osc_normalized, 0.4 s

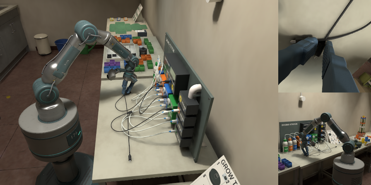R 359 377 25, -20 -21 -96, -67 -69 28, 16. Base. Camera 821 -758 849, -24 79 -56, 96 30 1

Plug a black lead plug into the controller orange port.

[-0.022, -0.014, -0.037, 0.006, 0.004, -0.001, 0.60, 0.000, 0.000, 0.000]
